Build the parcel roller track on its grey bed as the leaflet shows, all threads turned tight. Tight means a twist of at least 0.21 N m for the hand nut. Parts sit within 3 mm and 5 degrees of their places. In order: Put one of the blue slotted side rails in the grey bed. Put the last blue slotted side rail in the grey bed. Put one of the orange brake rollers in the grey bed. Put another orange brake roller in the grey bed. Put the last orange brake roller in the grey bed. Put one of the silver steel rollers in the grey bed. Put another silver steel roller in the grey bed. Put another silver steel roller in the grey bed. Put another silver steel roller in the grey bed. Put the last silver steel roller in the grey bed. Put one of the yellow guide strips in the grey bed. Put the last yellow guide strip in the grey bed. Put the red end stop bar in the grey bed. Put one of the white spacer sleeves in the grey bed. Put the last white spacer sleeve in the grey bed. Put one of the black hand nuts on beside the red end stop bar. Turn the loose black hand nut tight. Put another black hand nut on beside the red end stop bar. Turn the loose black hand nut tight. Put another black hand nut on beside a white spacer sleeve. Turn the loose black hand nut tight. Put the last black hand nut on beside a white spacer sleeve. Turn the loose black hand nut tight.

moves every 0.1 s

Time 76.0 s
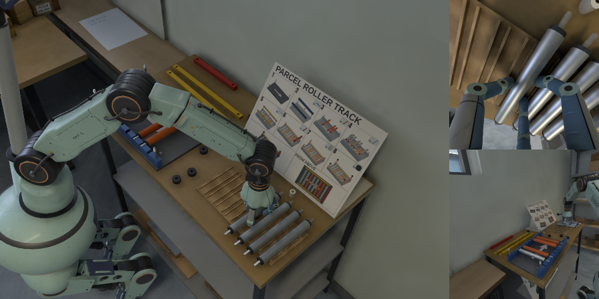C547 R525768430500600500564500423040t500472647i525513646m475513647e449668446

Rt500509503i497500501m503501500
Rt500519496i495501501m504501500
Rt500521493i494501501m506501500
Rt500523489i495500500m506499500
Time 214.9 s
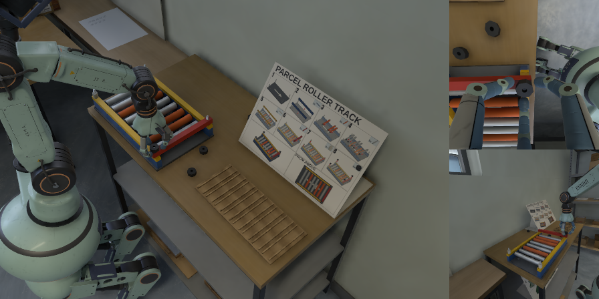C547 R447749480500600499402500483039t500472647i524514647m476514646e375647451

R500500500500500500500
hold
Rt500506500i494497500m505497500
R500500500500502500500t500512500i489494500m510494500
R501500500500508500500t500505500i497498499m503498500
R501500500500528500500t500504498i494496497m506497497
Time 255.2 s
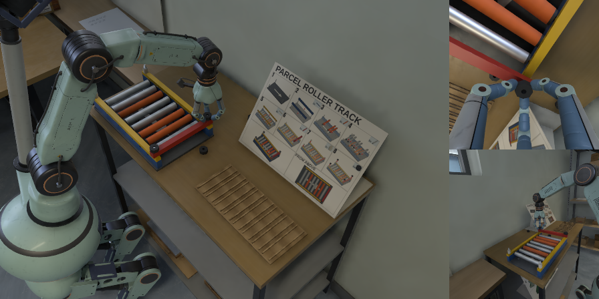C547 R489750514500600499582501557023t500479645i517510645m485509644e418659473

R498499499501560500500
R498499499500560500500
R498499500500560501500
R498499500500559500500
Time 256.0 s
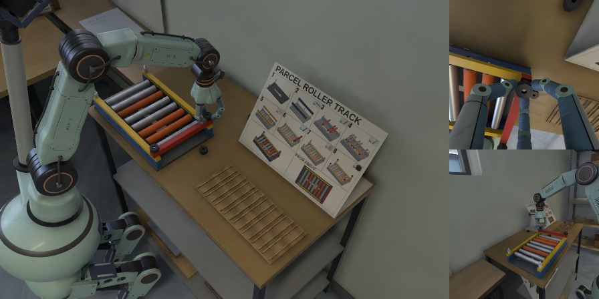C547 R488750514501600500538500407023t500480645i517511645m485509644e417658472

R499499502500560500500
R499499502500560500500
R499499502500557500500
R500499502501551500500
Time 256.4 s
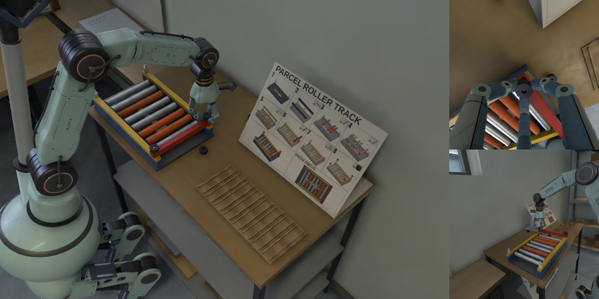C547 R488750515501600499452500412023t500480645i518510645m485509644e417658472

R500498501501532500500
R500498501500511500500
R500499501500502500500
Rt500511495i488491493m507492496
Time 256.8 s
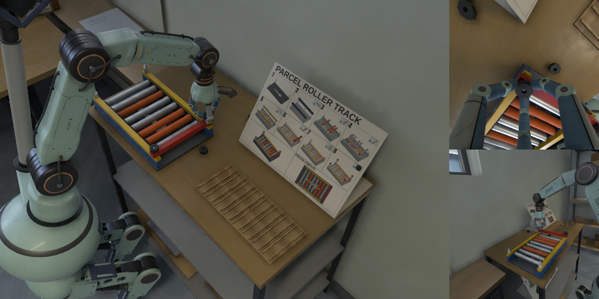C547 R488750515501600499429500429023t500480645i518510645m485509644e417658472

Rt500509497i490493495m506493497
R500499501500497500500t500503499i497497499m502498499
R500499500500491500500t500499500i501500500m499501500
R500499500500472500500t500497500i503501500m497502500
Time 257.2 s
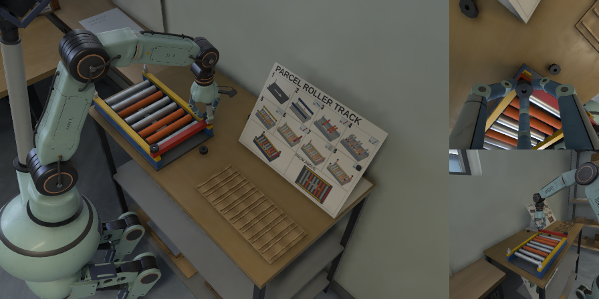C547 R488749515501600499433500425025t500478646i519511646m484510645e417658472

R500499500500452500500t500497500i503501500
R500500499500442500500
R501501498500441500500m499501500
R501500498500440499500t500499500m497502501
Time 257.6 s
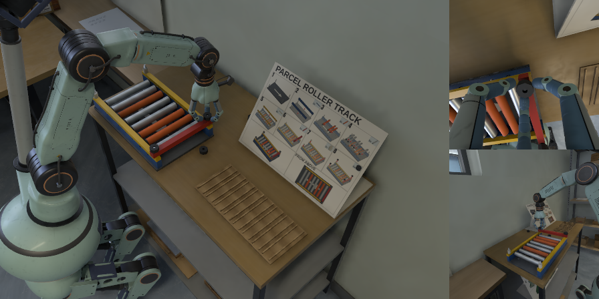C547 R488749514501600500506500400031t500475646i521512646m482511645e417658472

R501500499500440499500t500498500i502501500m496502501
R501500500500440500500t500497500m495502501
R501501500500440500500i502502501
R501500500500441500500m497501501
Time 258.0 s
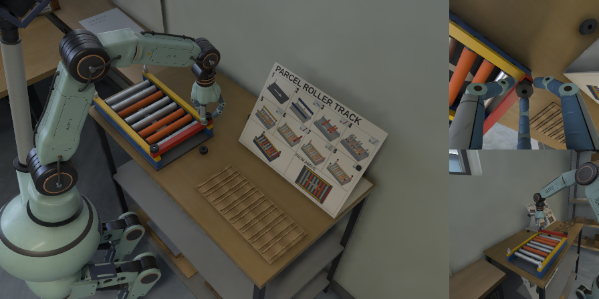C547 R488750514501600501582500443037t500473646i523513646m477513646e417658472

R501500500500441500500
R501500500500440500500t500500501
R501500501499440500500
R501500501499441500500
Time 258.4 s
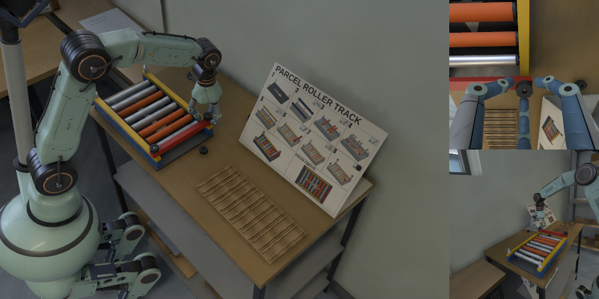C547 R488749514500600500596500529039t500472647i524514647m476514646e418659472

R501500501500440500500
R501500501500440500500
R500500502500440500500
R499500502500440500500
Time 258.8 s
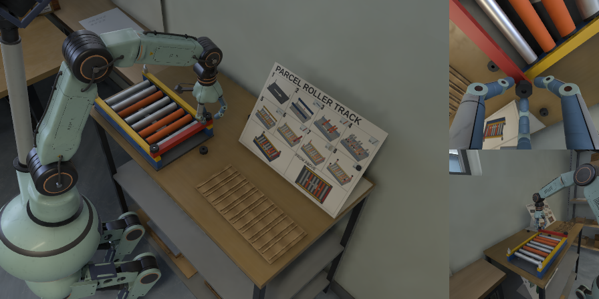C547 R489749515499600499537501593039t500472647i524514647m476514646e418659473

R499500501500440500500
R499500501500440500500
R500499501500441500500
R499499501500441500500
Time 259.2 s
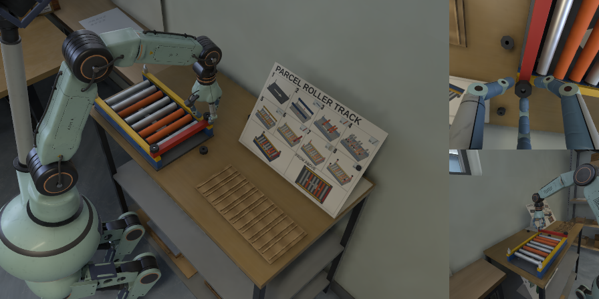C547 R488749515499600498450501587039t500472647i524514647m476514646e418659473

R499500500501441500500
R499500500501441500500
R499500500500441499500
R498500499500442499500
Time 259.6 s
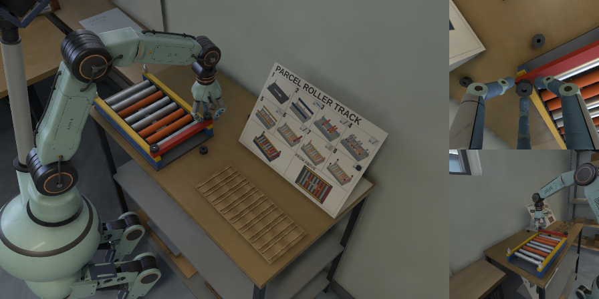C547 R488749515500600499401501516039t500472647i524514647m476514646e418659473

R498500499500448500500
R499500499500469500500
R500500500500489500500
hold
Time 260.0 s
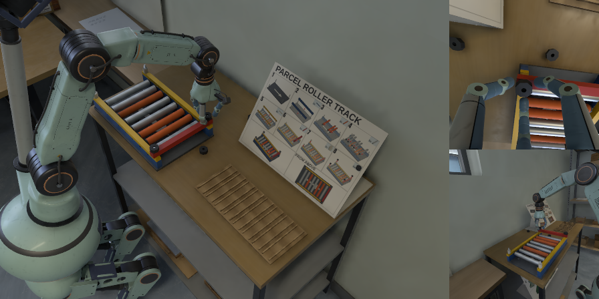C547 R487749515501600499406500467039t500472647i524514647m476514646e417659473

hold
R500500500500503500500t500507500i495497500m505497500
R500500500500508500500t500512500i490494500m510494500
R501500501500528500500t500506500i493495500m508496500
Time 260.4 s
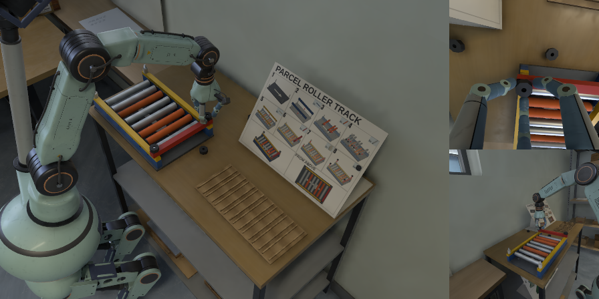C547 R488749515501600499404500472030t500477648i520512647m480511647e417659473

R501500501500549500500t500503498i496497498m503498498
R501501501500558500500t500508495i489494493m507496495
R501501500500559500500t500514492i482492489m513492491
R501500500500560501500
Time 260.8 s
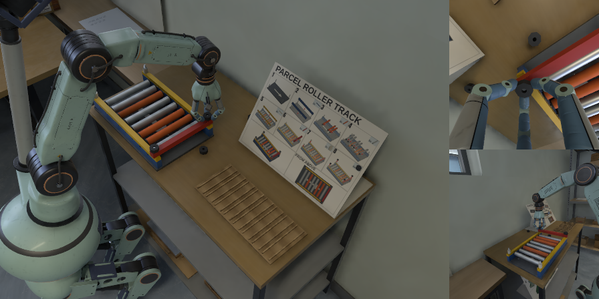C547 R488750515501600499413501549023t500480646i518510646m485509644e418659473

R501499500500560501500
R500499500500559500500t500512494
R500499500500559500500
R500499499500559500500i485492492m512494494
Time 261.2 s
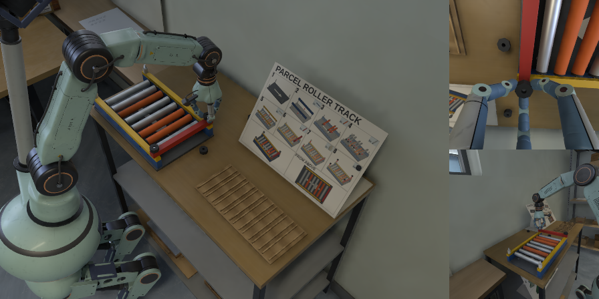C547 R489750515500600499484501599023t500479646i517510645m484508644e418659473

R500499499500560500500
R500499499500560500500
R499499499500560500500
R499499499500560500500
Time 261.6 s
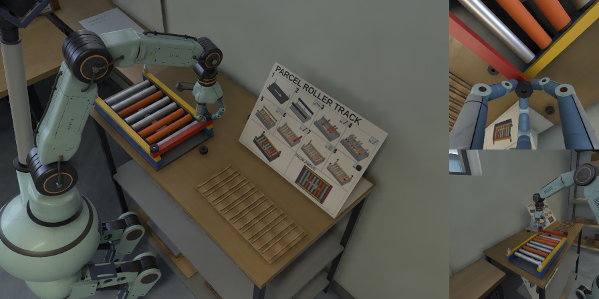C547 R489750514499600499567501574023t500480645i517510645m484508644e418659473

R499500499501559500500
R499499499501560500500
R498499500500560500500
R498499500500560500500
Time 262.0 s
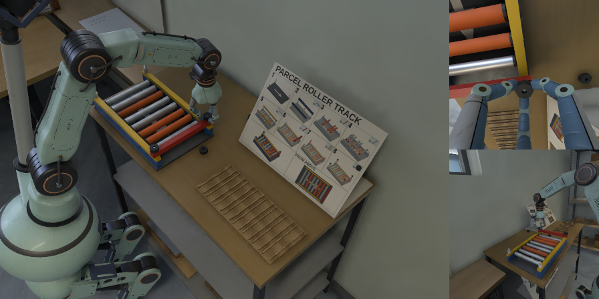C547 R488750514500600500600500494023t500480645i518511645m484509644e418659472

R498499500500560500500
R499499501501560500500
R499499501501559500500t500511495i484491491
R499499501500559500500
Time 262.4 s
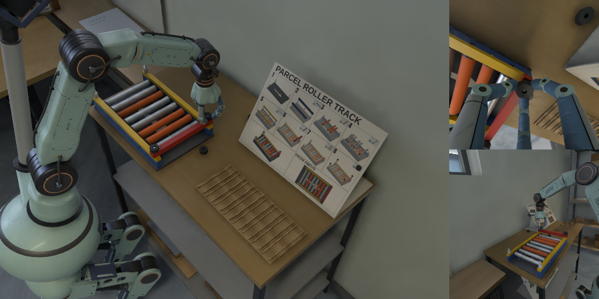C547 R488750514501600500558500418023t500480645i518511645m485509644e417658472

R499499501500560500500
R499499501500560500500
R499499501501560500500
R500499502501558500500
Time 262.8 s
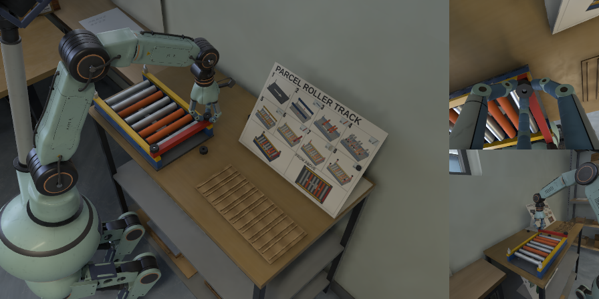C547 R488750515501600500472500404023t500480645i518510645m485509644e417658472

R500499501500553500500
R500499501500532500500
R500499500500511500500
Rt500507497i489495494m505496497
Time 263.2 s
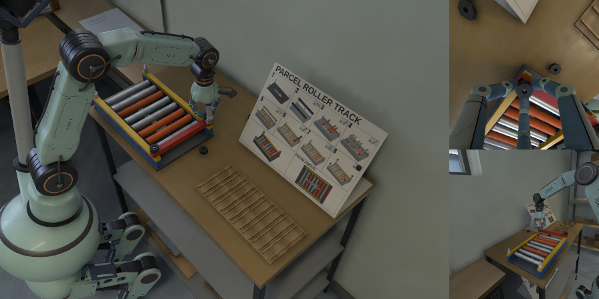C547 R488750515501600499429500429023t500480645i518510645m485509644e417658472

hold
Rm506497497
hold
R499498500
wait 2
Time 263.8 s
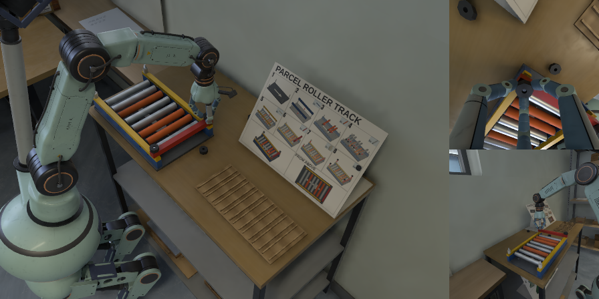C547 R488750515501600499429500429024t500480645i518511645m484509644e417658472

R499498500500498500500t500506498i491495496m505497498
R499498500500492500500t500502499i497498498m502499499
R499498499500472500500t500499500i501501500m499501500
R499498499500452500500t500497500i503501500m497502500
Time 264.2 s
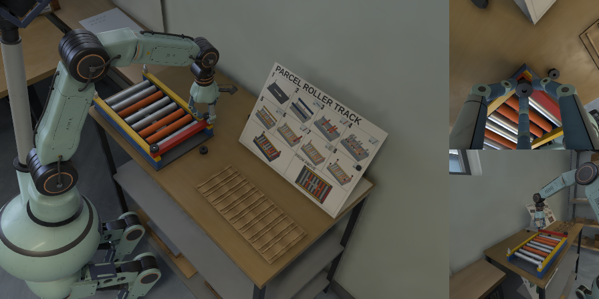C547 R487749515501600499453500412027t500478646i519512646m483509644e417658472

R500499499500442500500t500497500i503501500m497502500
R501500499500440500500m497502500
R501501499500441500500
R501501499500440499500t500498500i501500500m497502501
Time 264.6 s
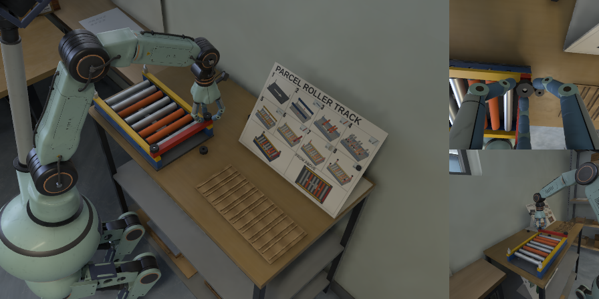C547 R488749514501600500539500408032t500475646i521513646m480511645e417658472

R501500499500440499500t500497501i502501501m497502502
R501500499500440500500i502501501m497502502
R501500500500441500500m498502501
R502500500500441500500t500499500m498501500
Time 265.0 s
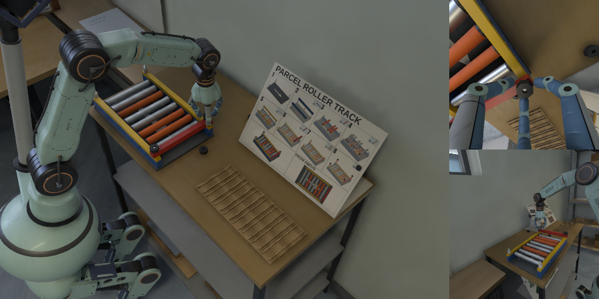C547 R488749514500600501596500473038t500473647i523514646m477513646e417658472

R501500501500440500500i501500500
R501501501499441500500
R501501501499441500500
R501500501500441500500
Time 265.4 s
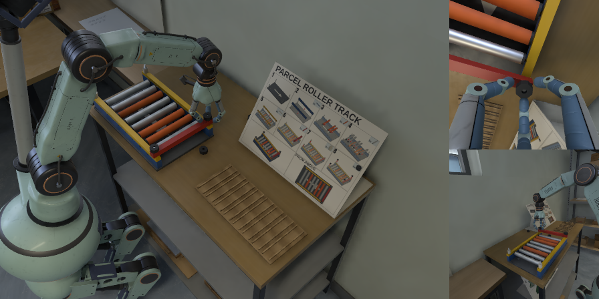C547 R489750514499600499581501558039t500472647i524514646m476514646e418659473

R500500501500440500500
R500500502500440500500
R500499502500441500500
R500499501500441500500
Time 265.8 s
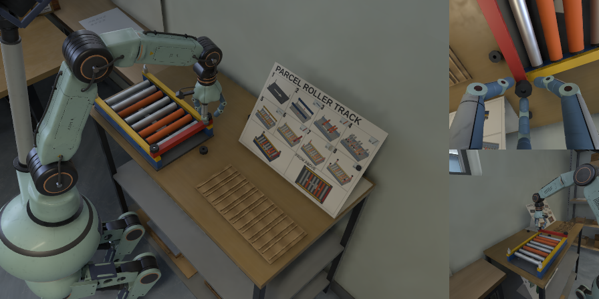C547 R489749515499600499505501600039t500472647i524514646m476514646e418659473

R499499501500440500500
R499500501500440500500
R499500501500441500500
R498500500500441500500
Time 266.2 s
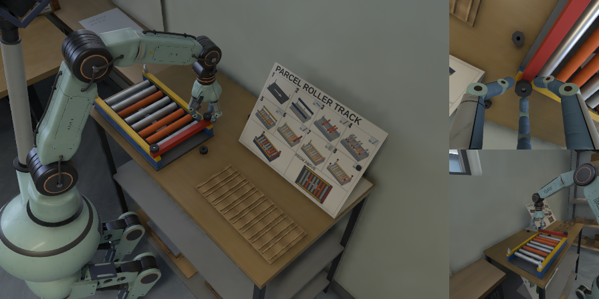C547 R488749515500600498425501566039t500472647i524514646m476514646e418659473

R498500500500440500500
R499500500501441500500
R499500499501443500500
R499500499500448499500
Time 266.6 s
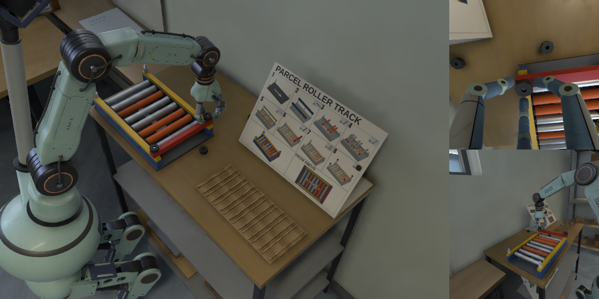C547 R488749515500600499401500486039t500472647i524514646m476514646e417659473

R499500500500468499500
R500500500500488500500
hold
hold
hold
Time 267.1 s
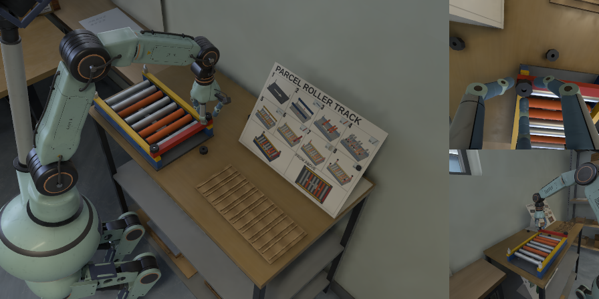C547 R488749515501600499406500467039t500472647i524514646m476514646e417659473

hold
hold
R500501500
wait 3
R500500500500502500500t500512500i490494500m510495500
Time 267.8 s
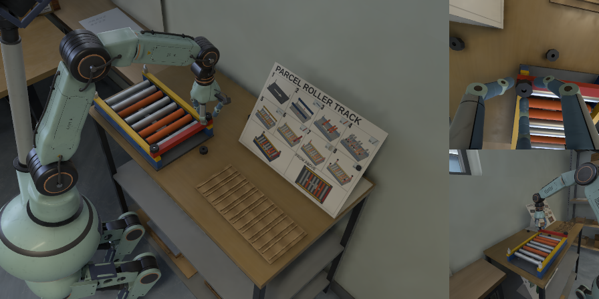C547 R488750515501600499406500467039t500472647i524514646m476514646e417659473

R500500500500508500500
R501500501500528500500t500505500i493496500m507496500
R501500501500548500500t500503497i496498497m502499498
R500500501500558500500t500508494i488494492m507495494
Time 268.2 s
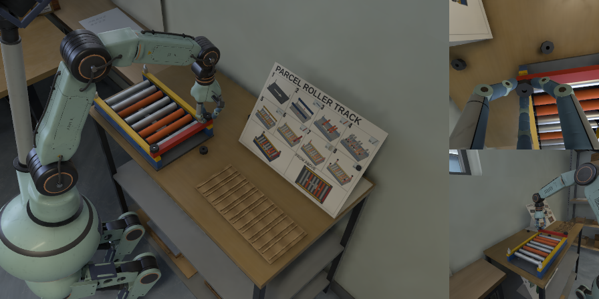C547 R488749515501600499400501507026t500478647i519510648m484510646e418659473

R501500501500559501500t500514492i482491488m513491490
R501500500500559501500i483492490m512492492
R501499500500559500500t500513494i484492491m510493494
R501499500500560500500i485492492
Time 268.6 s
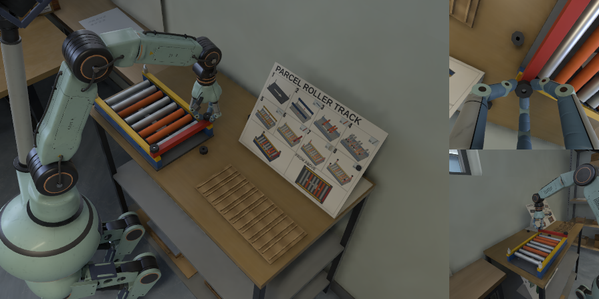C547 R488750515500600499443501582023t500479646i517510645m485509644e418659473

R501499499500560500500
R500499499500559500500
R500499499500559500500
R500499499500560500500
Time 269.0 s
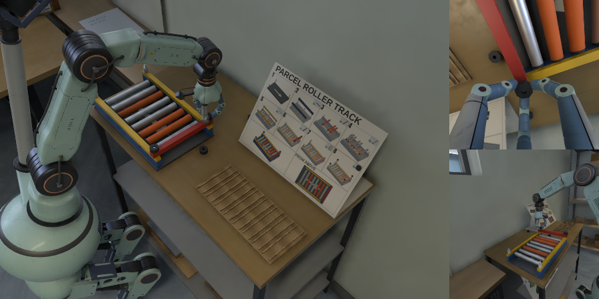C547 R489750515500600499528501596023t500479645i517510645m485509644e418659473

R500499499500560500500
R499499499500560500500
R499499499500559500500i486490492
R499499499501559500500
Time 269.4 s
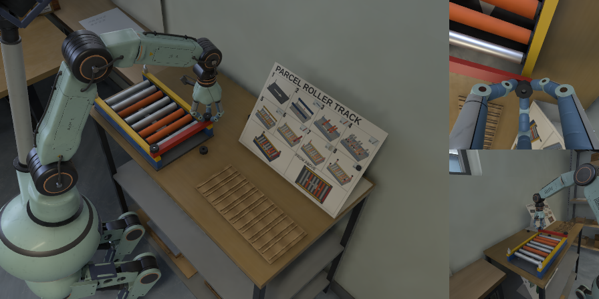C547 R489750514500600499593501538023t500480645i517510645m485509644e418659473

R498499499501557500500
R498499500500545500500
R499499500500531500500
R499499500500524500500
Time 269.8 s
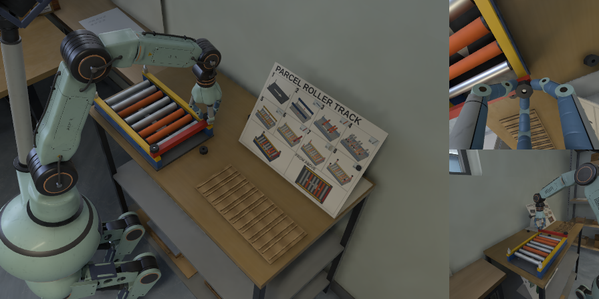C547 R488750514500600500596500471023t500480645i518510645m485510644e418659472

R499499500500523500500
R499499500500523500500t500507497i490493495m504494498
R499499500500522500500t500509496i488492493m506493496
R499499501500522500500t500511495i486492492m508491495
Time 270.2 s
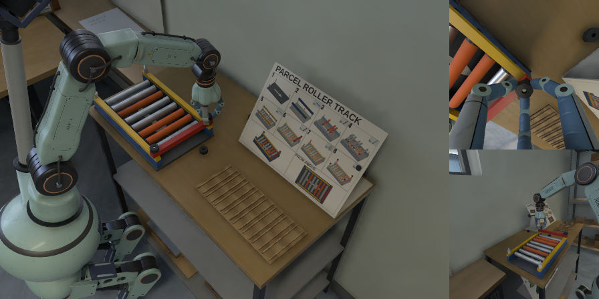C547 R488750514500600500581500441023t500480645i519509646m485510644e417659472

R499499501500523500500t500512494i483491490m510490494
R499499501501523500500i483491491
R499499501501522500500
R499498501500522500500m509490494
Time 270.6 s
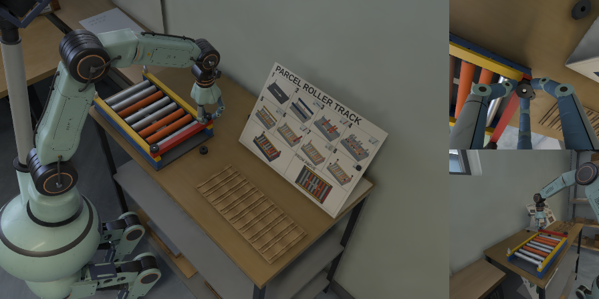C547 R488750514501600500556500417023t500480645i519509645m485510644e417658472

R499498501500522500500
R500499501500516500500
R500499501500511500500i481493490m507488494
R500499500500508500500
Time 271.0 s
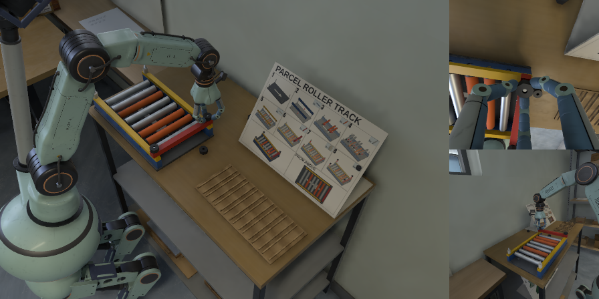C547 R488750514501600500534500406022t500481645i520508646m485508644e417658472

R500499500500508500500t500511495i480494490m508492495
R500499500500508500500
R500499500500508500500
R500499500500508500500
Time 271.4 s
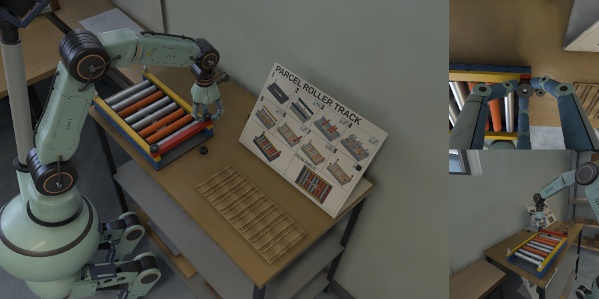C547 R488750514501600500524500403022t500481645i520508646m485508644e417658472

R500499500500508500500i479495490m509493496
R500499500500508500500
R500499500500508500500
R500499500500508500500
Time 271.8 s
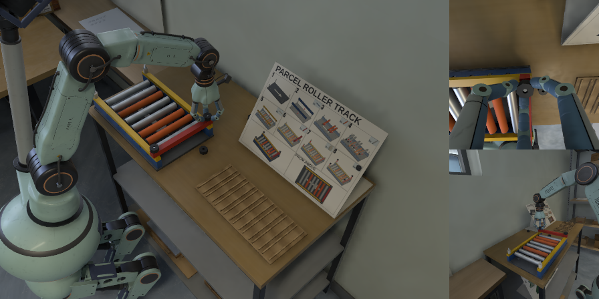C547 R487750515501600500513499401022t500481645i520508646m485508644e417658472

R500499500500508500500i478496489
R500499499500508500500
R500499499501509500500
R500499499501509500500i477497489
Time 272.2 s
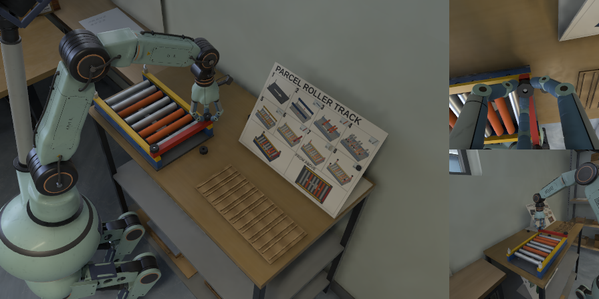C547 R487750515501600500501500400022t500481645i520508646m486509644e417658472

R500499499500508500500
R500500500500499500500
Ri476498489
hold
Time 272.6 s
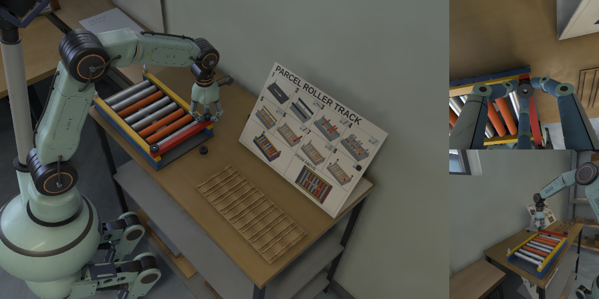C547 R487750515501600500500500400022t500481645i520509646m485509644e417658472

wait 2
Rt501508497i481496491m507494496
Rt500503499i492499498m503498499
Rt500499500i501501500m499500500
Rt500497500i502502500m497501500
Rt500496500i503503500m496502500
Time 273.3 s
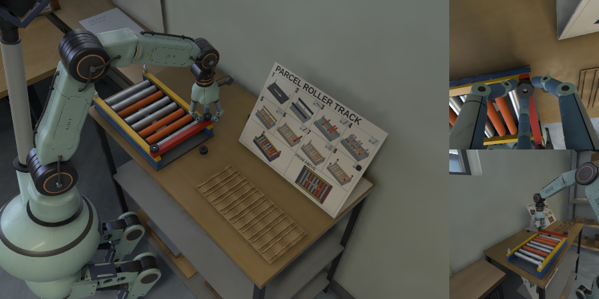C547 R487750515501600500499500400027t500478645i523510646m483510645e417658472

hold
Ri501501500m497502501
Rt500497500i500502500m496502501
Rt500497501i500502500m496502501
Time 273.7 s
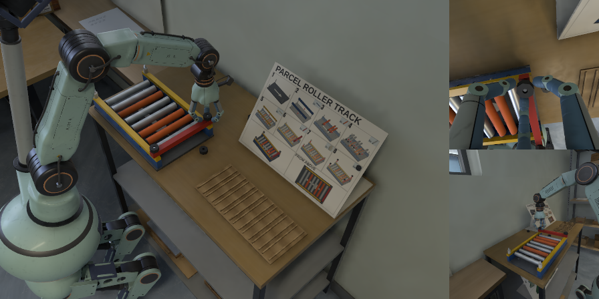C547 R487750515501600500499500400034t500475645i524512646m479512645e417658472

R500499500t500497501m496502501
Rt500498501
hold
Ri500501500
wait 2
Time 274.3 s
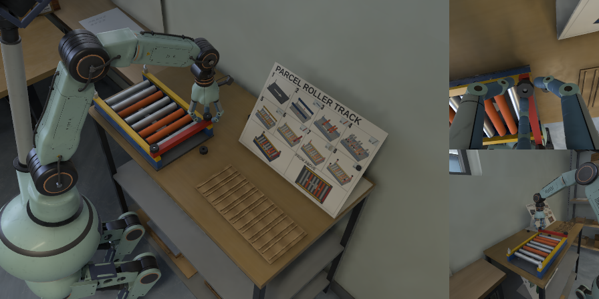C547 R487750515501600500499500400039t500473646i524514646m476514646e417658472

R500495500
R502488501500499500500
R510481504499495499500
R519479509498489499500
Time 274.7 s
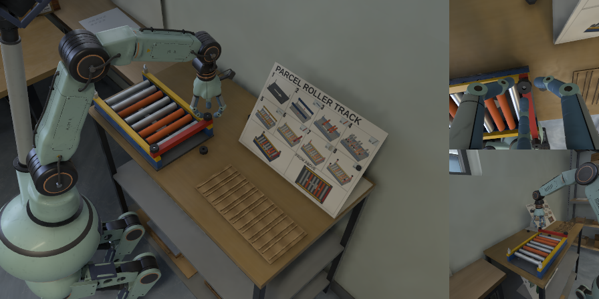C547 R490743516502600499505499400039t500473646i524514646m476514646e417658472

R533485516497482498500
R545494522496476498500
R551504525495473498500
R551514525495472498500
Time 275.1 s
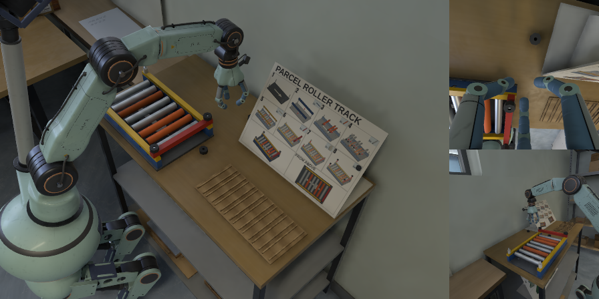C547 R510742525505600494539492408039t500473646i524514646m476514646e431670482

R548524523496474498500
R542531520496477498500
R529535514497484498500
R516535508498491499500
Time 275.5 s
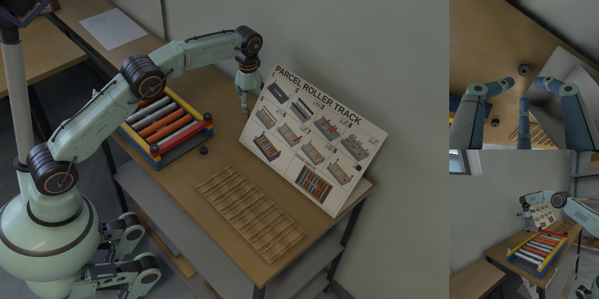C547 R525755532508599490564487424039t500473646i524514646m476514646e446690492

R506526503
R501517501500499499500
R500508501
hold
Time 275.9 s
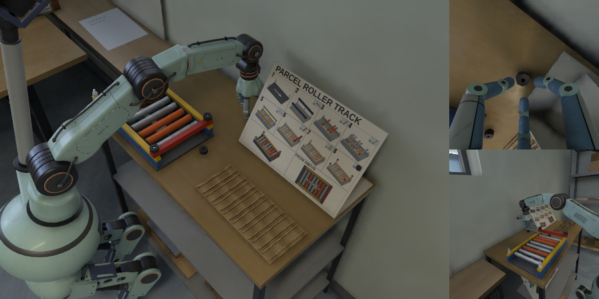C547 R526762533509599490565486426039t500473646i524514646m476514646e447693493

hold
hold
hold
R500502500500496500500t500502500i498499500m502499500
R501505500500492501500t500505498i494496498m506497498
